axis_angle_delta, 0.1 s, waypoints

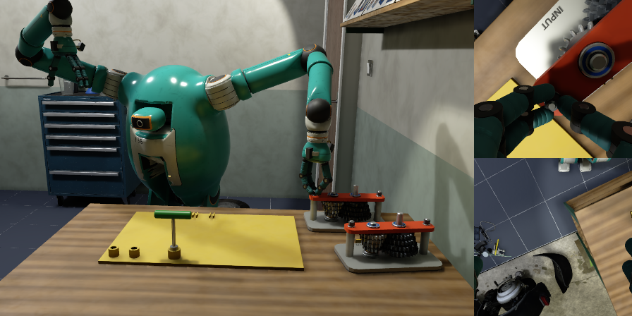R 314 -198 402, 0 0 -100, 0 100 0, 126, tips 0 -75 146, 12 74 147, -12 74 147. L 162 615 110, 0 1 -100, 37 93 1, 2, tips 0 12 145, 12 -7 146, -12 -6 146. Base. Camera 1348 932 507, -87 -42 -24, -44 90 1

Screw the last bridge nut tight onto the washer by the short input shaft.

right position: 0.0 -0.1 0.0; rotation: -0.12 -0.99 0.02 0.2
left position: 0.2 -0.1 0.0; rotation: 0.00 0.00 -1.00 29.5; gripper: 0.0; thumb: 0.0 -0.7 -0.3; index: 0.0 0.6 -0.3; middle: 0.0 0.3 -0.1
base: 0.0 0.0 0.0
